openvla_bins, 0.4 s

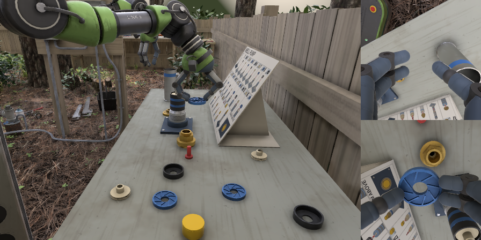R 49 -59 745, 0 93 36, -99 -6 15, 40, tips 0 -28 129, 12 29 131, -12 29 130. L -134 -259 1113, -1 93 37, 57 -30 76, 29, tips 0 24 145, 12 -23 147, -12 -23 146. Base. Camera 365, 1 -93 -37

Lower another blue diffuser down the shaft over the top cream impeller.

103 70 168 128 128 128 50 128 128 128 128 128 128 128 128 128 128 128 128 128 128 128 59 128 128 128 128 128 128 128 128 128 128 128 128
